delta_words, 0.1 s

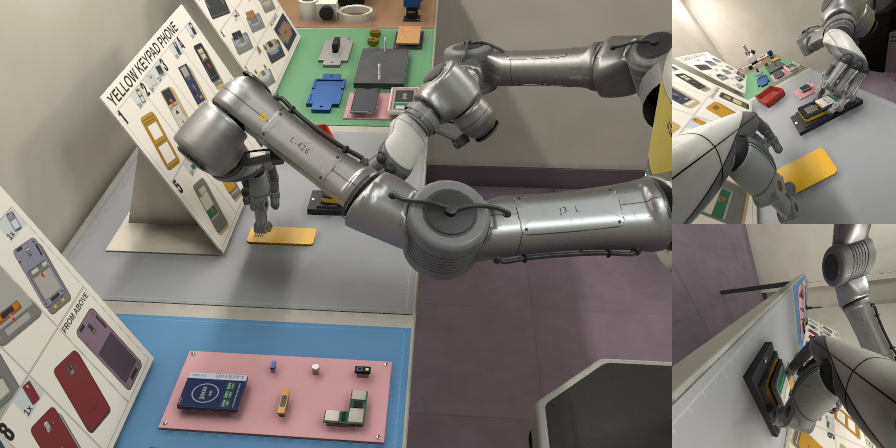R 13 715 1231, -74 67 6, -14 -5 -99, 26, tips 14 22 134, 16 79 135, 7 49 67, -11 46 60. L -127 705 1148, 18 98 1, -11 3 -99, 29, tips 14 -19 123, 16 -82 124, 7 -47 80, -11 -44 71. Base. Camera 740, -2 53 85, 100 4 0

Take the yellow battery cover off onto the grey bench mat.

R down 3 tipaway 0 close 15t500521495i503478494m500500500r500499501 L right 26 up 29 away 20 tipnear 1 cw 1 tipleft 2 close 1t500500500i500500500m500500499r500500500 B500500500
